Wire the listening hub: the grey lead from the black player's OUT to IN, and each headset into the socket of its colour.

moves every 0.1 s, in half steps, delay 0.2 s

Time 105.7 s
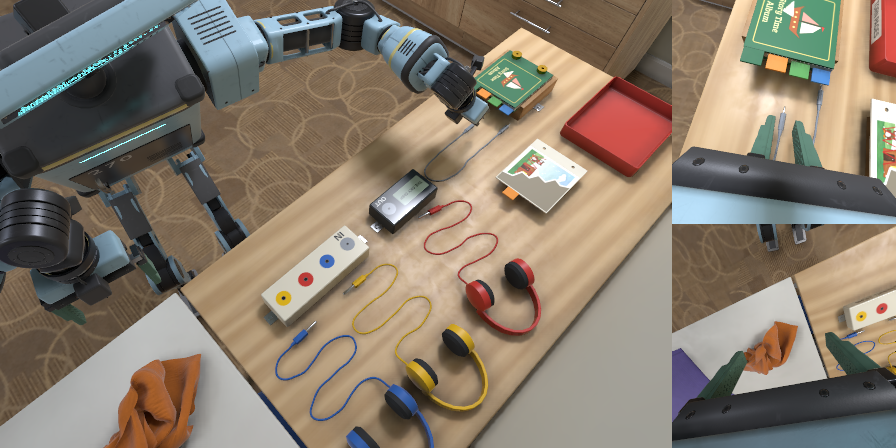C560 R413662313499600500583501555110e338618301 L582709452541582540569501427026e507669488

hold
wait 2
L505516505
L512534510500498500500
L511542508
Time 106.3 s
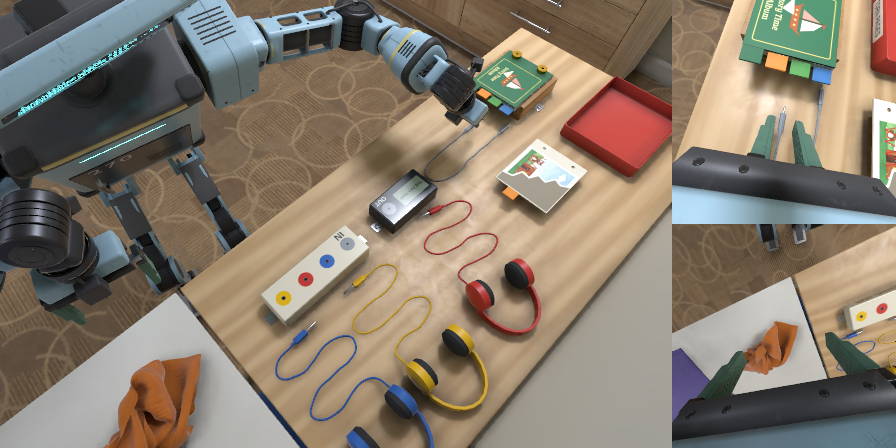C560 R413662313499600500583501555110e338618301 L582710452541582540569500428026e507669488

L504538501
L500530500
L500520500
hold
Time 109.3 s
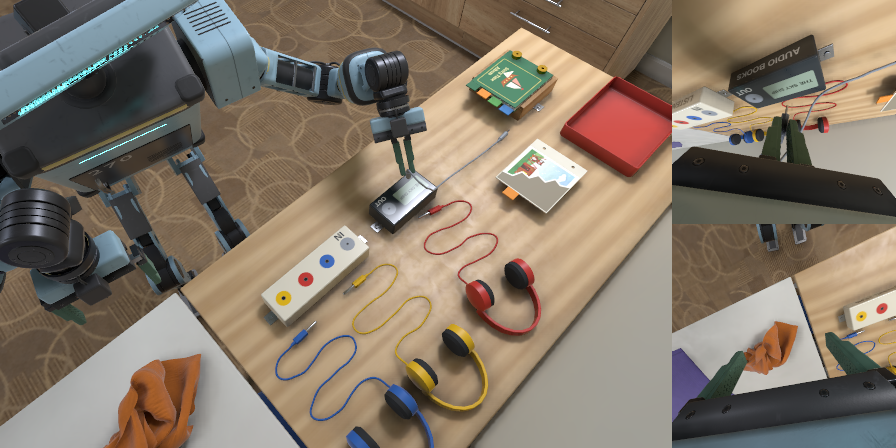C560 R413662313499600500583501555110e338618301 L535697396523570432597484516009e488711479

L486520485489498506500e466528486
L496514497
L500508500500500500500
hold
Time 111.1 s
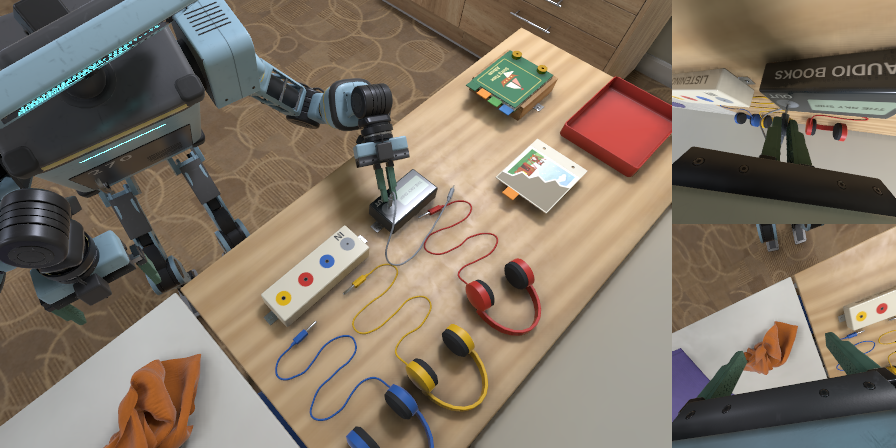C560 R413662313499600500583501555110e338618301 L527706387518559421597500523009e475722473

L500512502502500500500
L500514500
L500516500
L500516500
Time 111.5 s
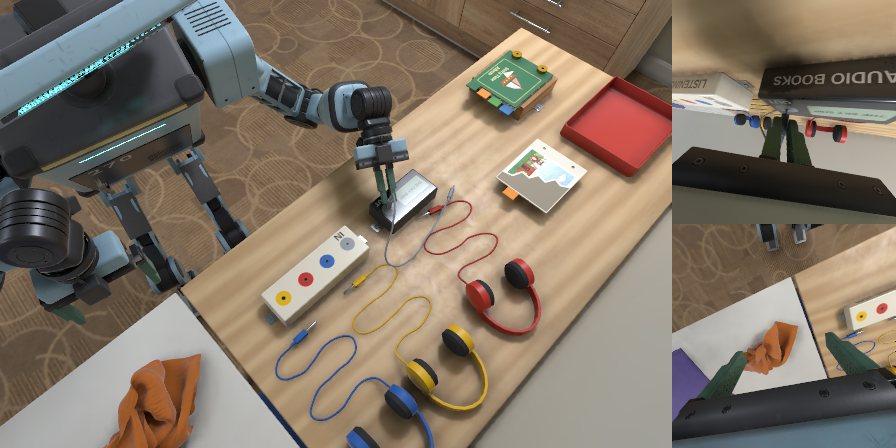C560 R413662313499600500584501555110e338618301 L527708387518559421597500523009e474723474

L500520500
L500524500
L500524500
L500524500
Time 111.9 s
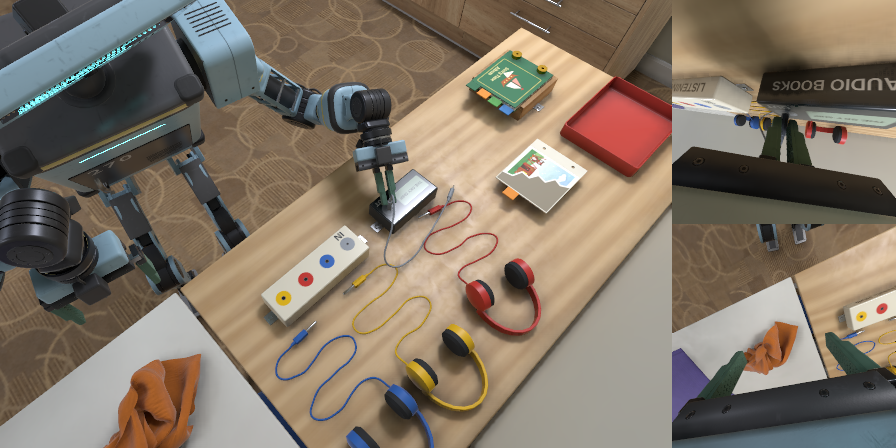C560 R413662313499600500583501555110e338618301 L527710387519558421597500523009e473724474

L500530500
L500534500
L502502498500500500500
hold
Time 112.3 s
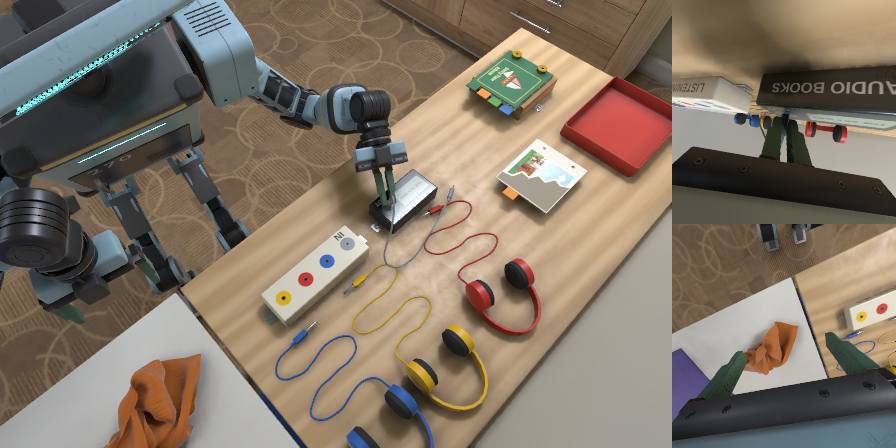C560 R413662313499600500583500555110e338618301 L527710387519556419597499523010e471724474

hold
hold
hold
hold
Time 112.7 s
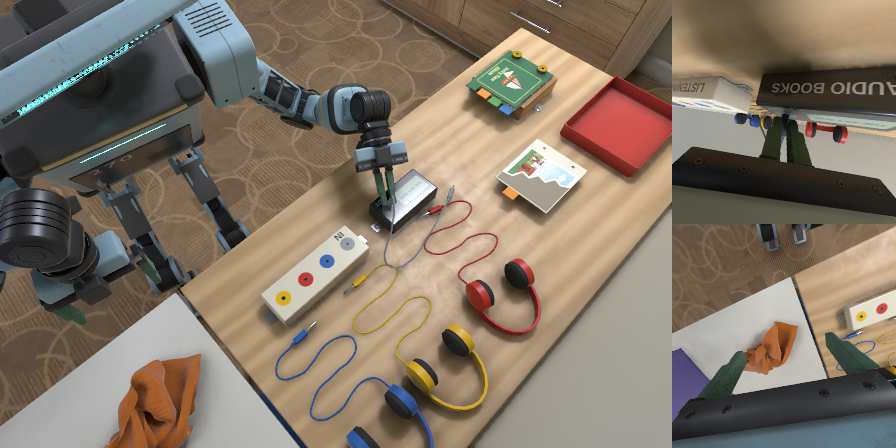C560 R413662313499600500583501555110e338618301 L527710387519556419597500523009e471724474

hold
L502500500
L502498500
L502496500
hold
hold
L500500500500500500500
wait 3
L500500500500500500516
hold
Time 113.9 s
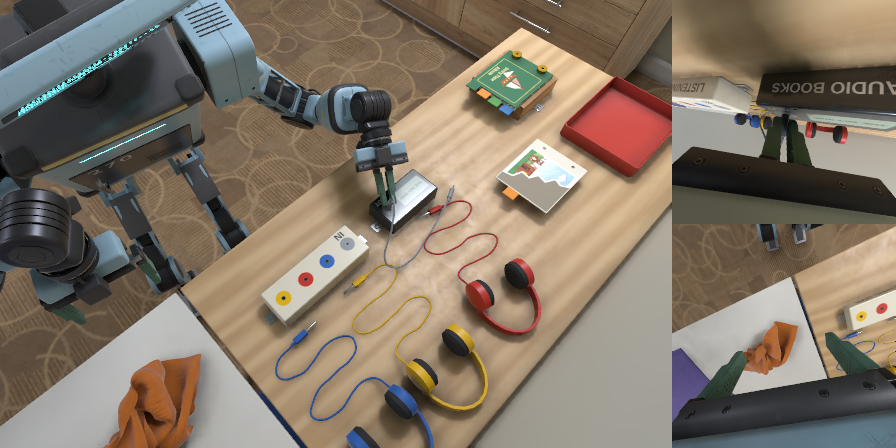C560 R413662313499600500583501555110e338618301 L527710387519557420597500523009e471724474

hold
hold
L499494508
L499476526504500499500
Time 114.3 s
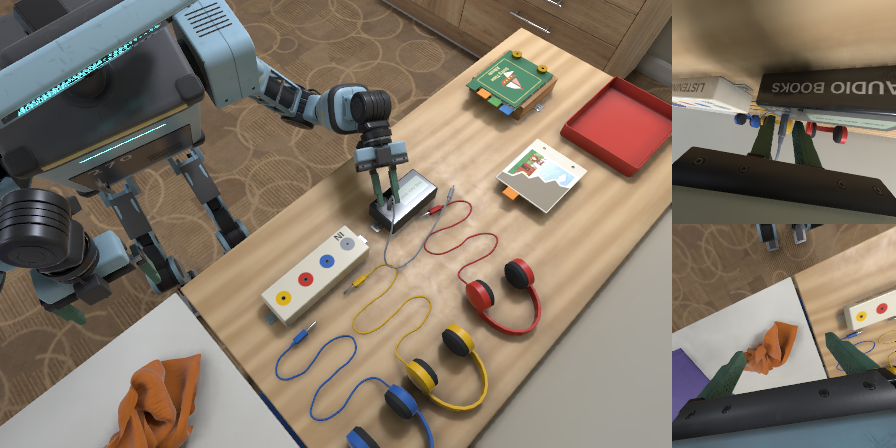C560 R413662313499600500583501555110e338618301 L527710387519557420597500523025e471724474

L507464540517502495500
L526460535543508489500
L546466525564512485500e635390506
L556474514574514485500e638368490
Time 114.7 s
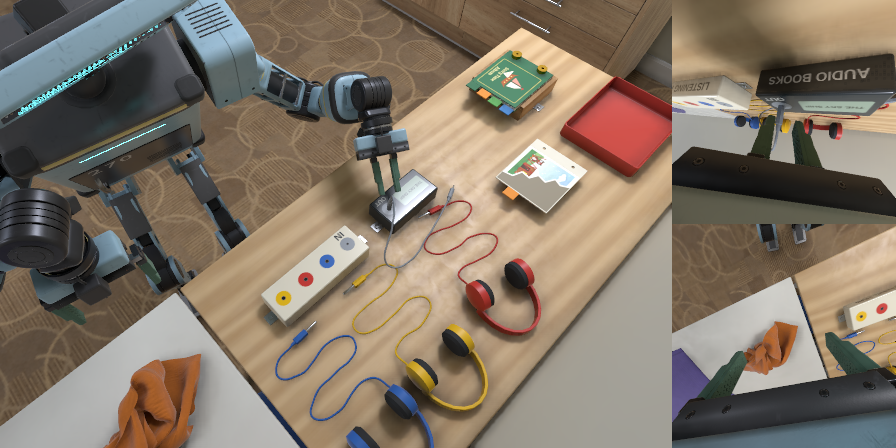C560 R413662313499600500583501555110e338618301 L528705392519563425598496521025e475721477

L557482510572516487500e619358485
L551490511561514491500e586372485
L545498512548512494500e558400480
L539502509541510495500e541434467
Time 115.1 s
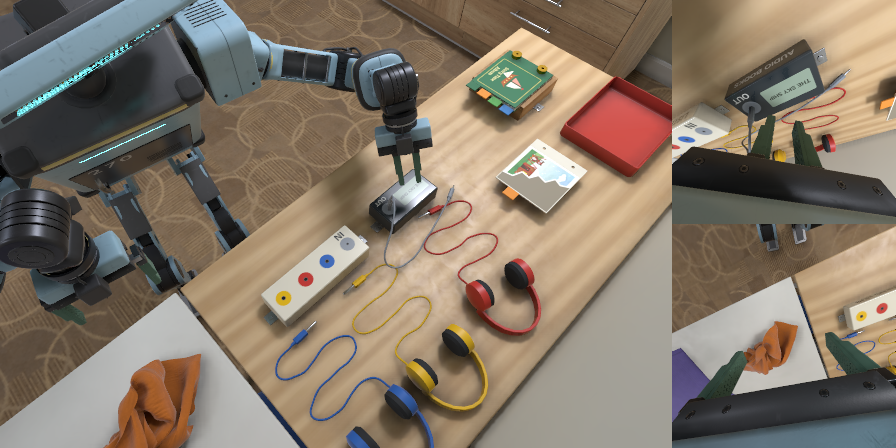C560 R413662313499600500584501555110e338618301 L540699396521591464598479503025e502694477

L537502507540510495500
L536502504537510497500
L530504503535510498500
L528504503533510500500e517484452
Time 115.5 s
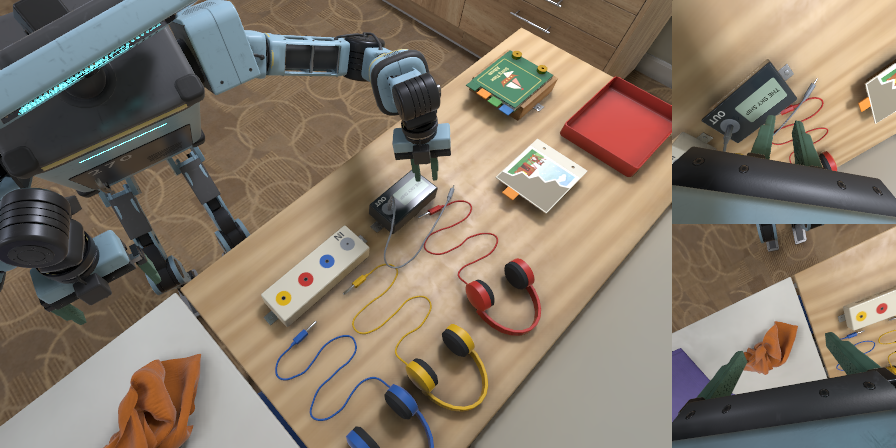C560 R413662313499600500583501555110e338618301 L548699398522597492597477489025e512679470

L528504503531510499500e519462463
L530504505533508500500e518452469
L528506505533508500500e516450466
L528510505532508502500e512454466
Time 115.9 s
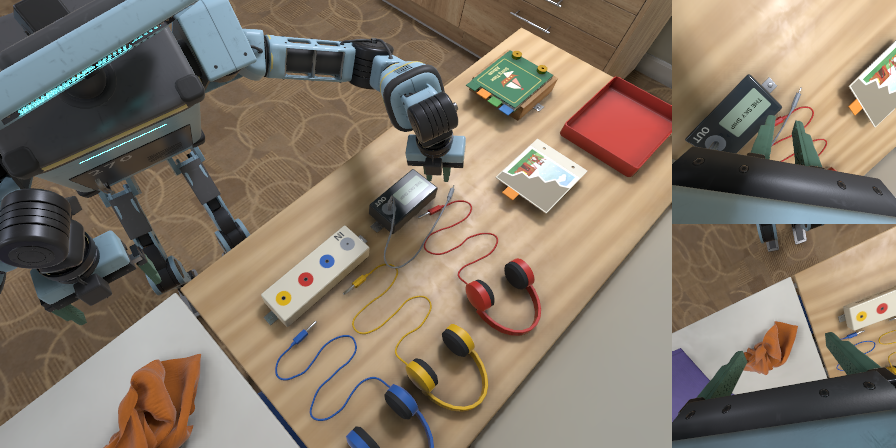C560 R413662313499600500583501555110e338619301 L555700399522597514596482477025e516674460

L528512505534508502500e509458459
L528512505534510502500e508460455
L530520505534510502500e505474452
L529530507536508504500e502488445
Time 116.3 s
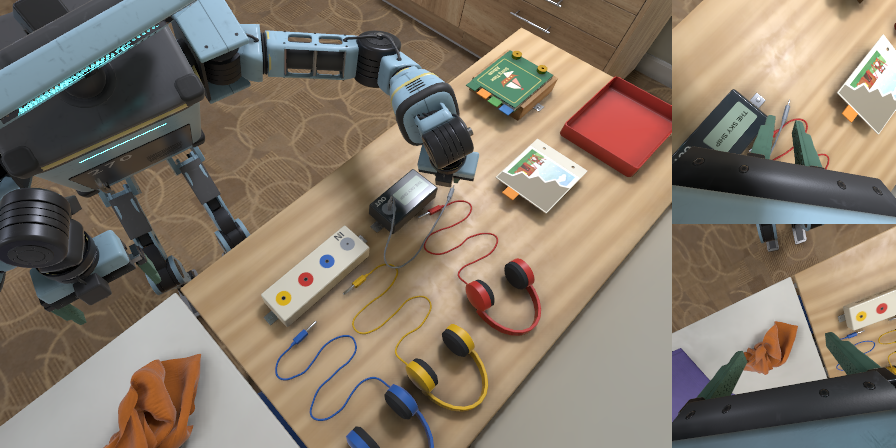C560 R413662313499600500583501555110e338618301 L561702400521591536594490469025e519665451

L522530504526506503500
L510522502
L500514500
hold
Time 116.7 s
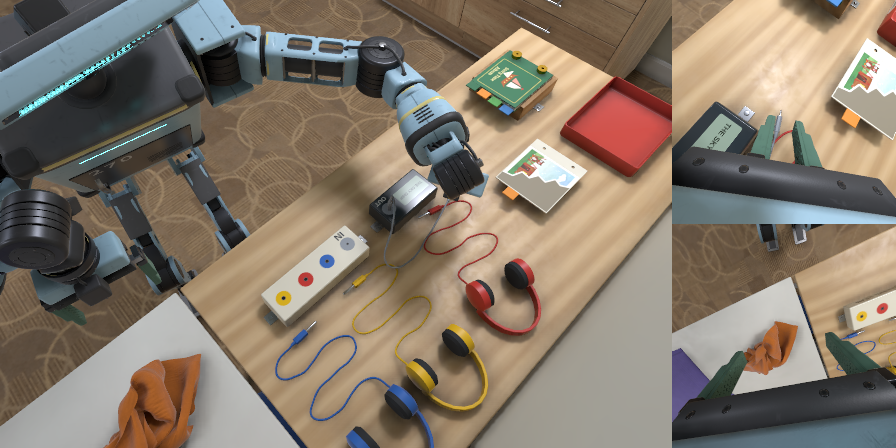C560 R413662313499600500584501555110e338619301 L566707401522582553593500463025e520661441

hold
L500500500
hold
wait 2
L499516504
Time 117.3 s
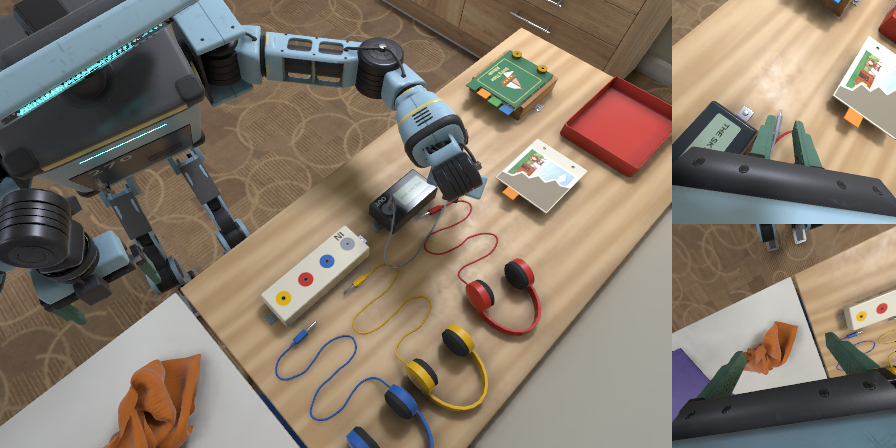C560 R413662313499600500583501555110e338619301 L566708401522582553593500462025e520662441

L501532508
L501542508
L501542506
L500538502
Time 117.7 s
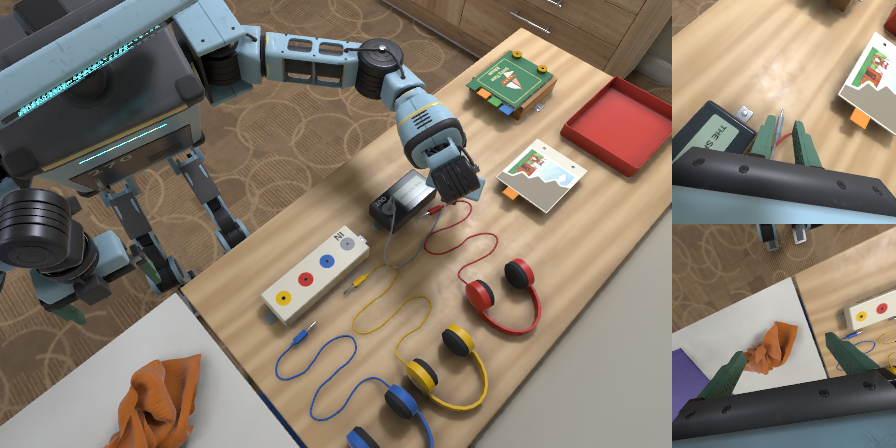C560 R413662313499600500583501555110e338619301 L566712403522582553593500462025e520663442

L500534500
L500524500
L500516500
hold
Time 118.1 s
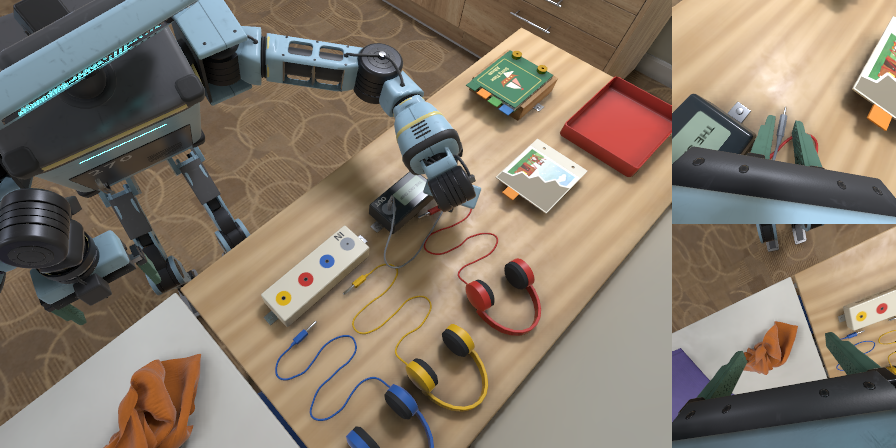C560 R413662313499600500583501555110e338619301 L566720403522582553593500463025e519666442

L500502500500500502500
hold
hold
L500502500500500500475
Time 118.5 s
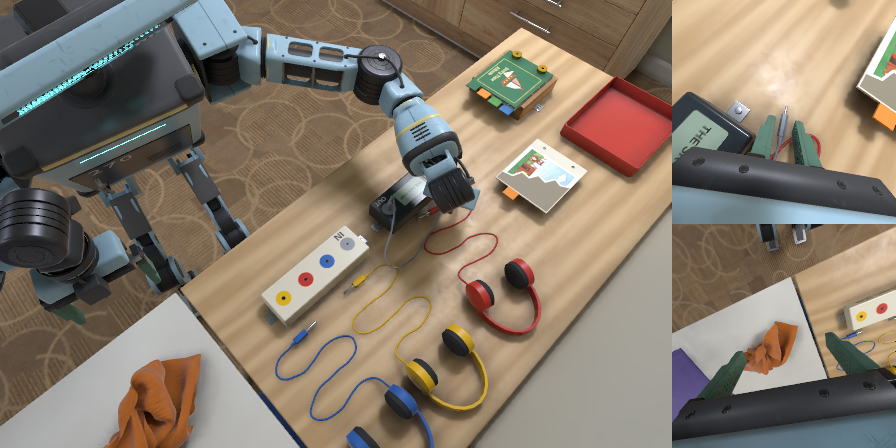C560 R413662313499600500583501555110e338619301 L566721403521582553593500463025e519667441

hold
hold
hold
L500498500
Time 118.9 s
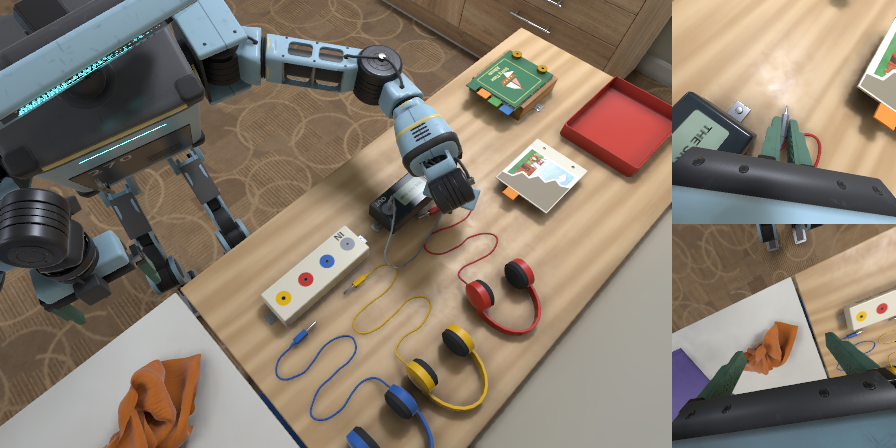C560 R413662313499600500583501555110e338619301 L566721403521582553593500463010e519667441

L496478497494500499500
L487452492488498500500
L467430480469494501500
L449422468453492502500e500466565
L438416460440490503500e497466575
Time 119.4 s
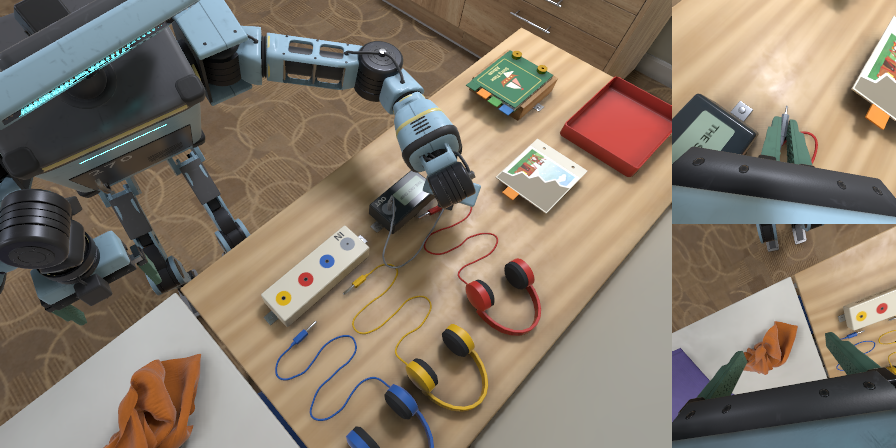C560 R413662313499600500583501555110e338619301 L564717402521584550593498463010e519665444

L429418455434488506500e492472576
L416432446431486510500e488476575
L403448440429486512500
L393470438428486513500
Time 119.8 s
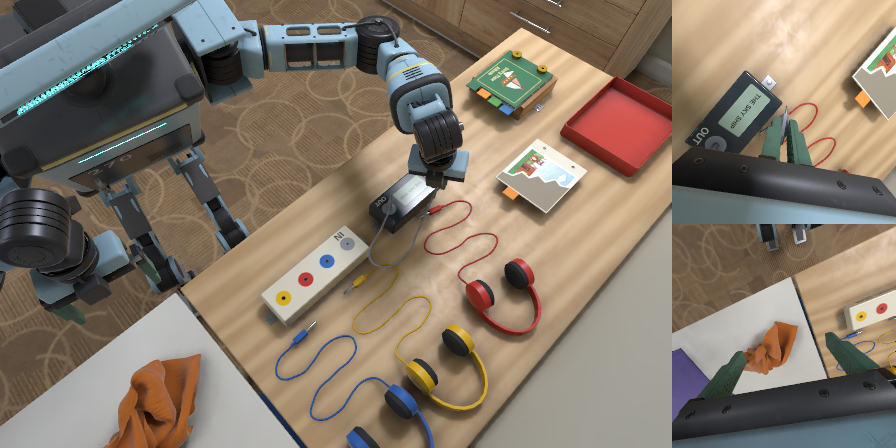C560 R413662313499600500583501555110e338618301 L552700394519597514595486473010e519659459

L389488437432488516500
L387502437432488518500
L389512437431490520500
L395522442433490520500
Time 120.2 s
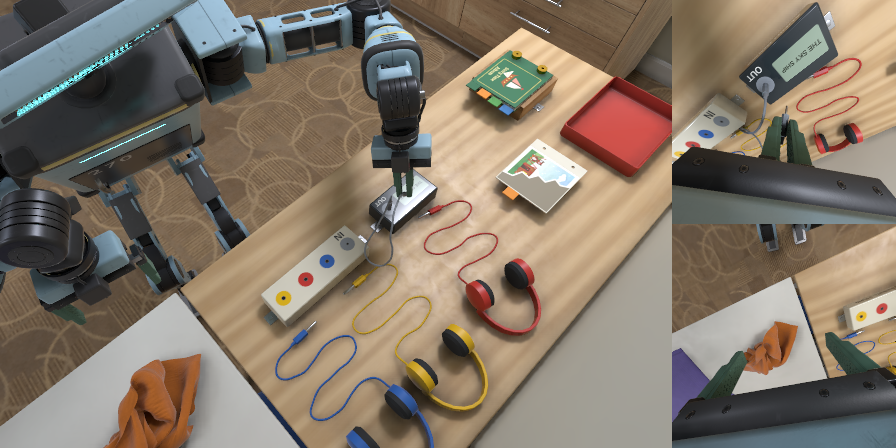C560 R413662313499600500583501555110e338618301 L531692381513593466598483491010e515656474

L404530448440492520500
L424534462452496516500
L447536476467500512500
L472530489484500507500
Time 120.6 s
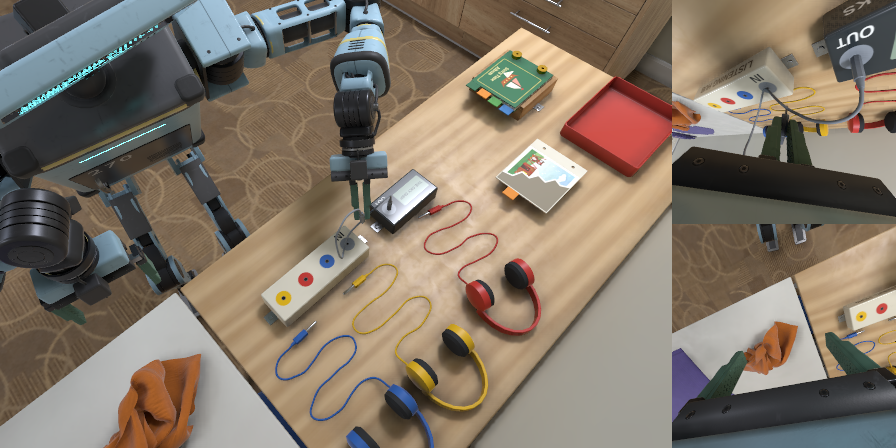C560 R413662313499600500583501555110e338618301 L510696368508569428600494505010e510654484

L489522496495500503500
hold
hold
L500502500
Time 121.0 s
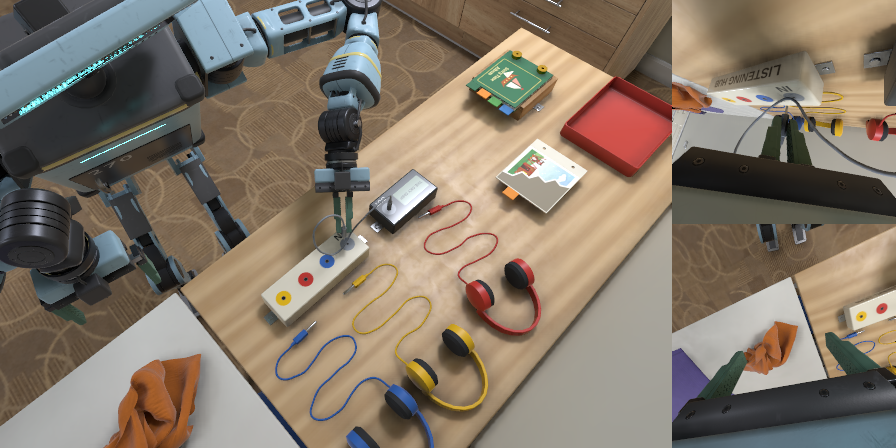C560 R413662313499600500583501555110e338618301 L503703365505557418600500506010e510656484

hold
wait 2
L500506502508500499500
L499512504514500499500
L502512502512500500500
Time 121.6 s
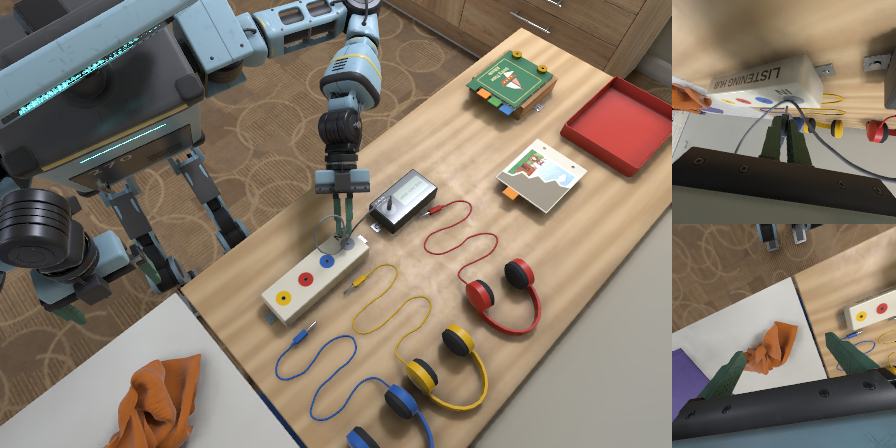C560 R413662313499600500583501555110e338618301 L503703365505557418600500506010e510656484

L504510501
L509506494
L515504484
L518500479
